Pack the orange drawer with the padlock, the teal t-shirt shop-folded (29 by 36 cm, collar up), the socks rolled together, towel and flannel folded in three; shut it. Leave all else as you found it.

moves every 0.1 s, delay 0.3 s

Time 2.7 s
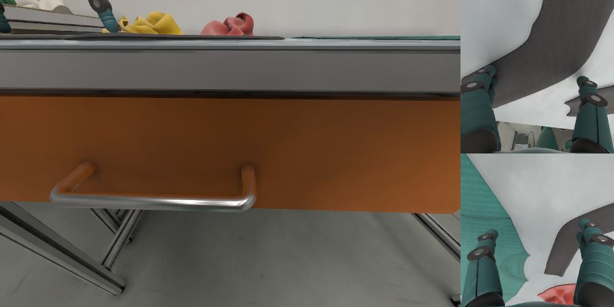C537 R539475308500600501400500491126t500425646i512574647m488574647e610430292 L441494315500600500600500509126t500575645i512426647m488426647e378447275 E494537

hold
R500498500 L500498500
R500494500e499501502 L500494500e501500501
R500489499e499500504 L500489500e501498501
R500485500e499495503 L500484500e501493500
R500480500e498491502 L500480500501500500500e502490499
R500477500e497490503 L500478500e502489500
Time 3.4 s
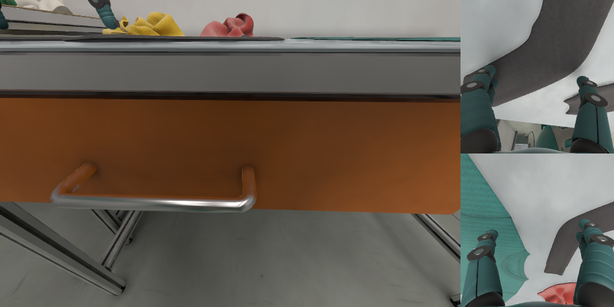C537 R539474307500600501400500491126t500425646i512574647m488574647e609432293 L441493315500600500600500509126t500575645i512426647m488426647e378448275 E494537

R500477500501500500500e498487501 L500477500e503485500
R500480500e499486500 L500479500e502484499
R500480500e498485500 L500479500e502483499
R500480500e498484500 L500480500e502483499
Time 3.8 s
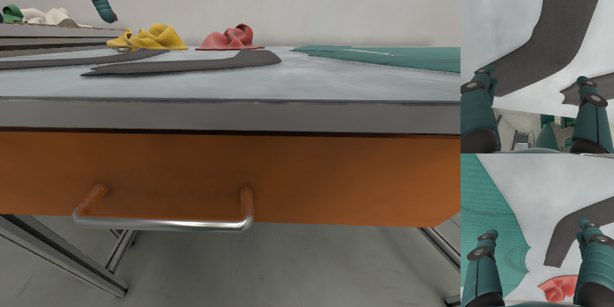C537 R539472307500600501400500491126t500425646i512574647m488574647e608435293 L441491314500600501600500509126t500575645i512426647m488426647e379450274 E494537

R500480500e499483499 L500480500e502482498
R500477500e498481498 L500477500e502480497
R500480499e499482498 L500479500e502481498
R500480499e499482498 L500480500501500500500e502480497
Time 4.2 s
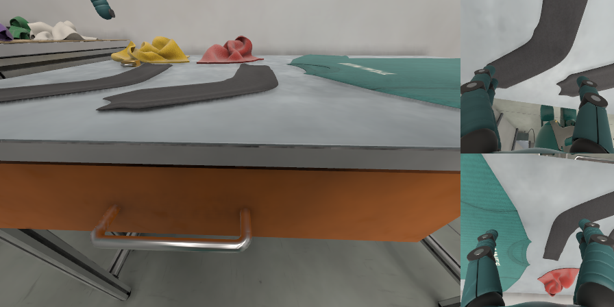C537 R539472306500600502400500491126t500425646i512574647m488574647e608437292 L441491313500600501600500509126t500575645i512426647m488426647e380452273 E494537

R500476500501500500500e499479497 L500476500e502477497
R500479500e499481497 L500478500e502480497
R500480500e499482497 L500480500e503480497
R500478500e499479495 L500478500e503477495
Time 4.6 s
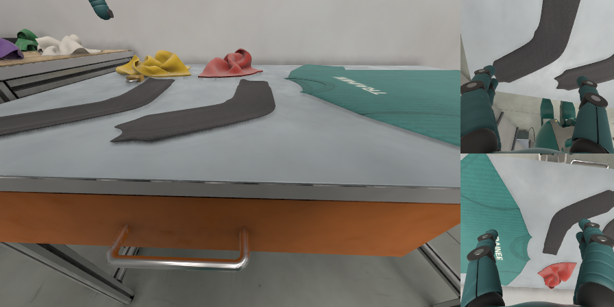C537 R539471305500600502400500491126t500425646i512574647m488574647e607437290 L441490312500600502600500509126t500575645i512426647m488426647e381452270 E494537

R500478499e499477494 L500478500e503476494
R500476499e499476493 L500476500501500500500e503474493
R500478500e499478492 L501478499e504475493
R500480500e499479491 L500480499e505477492
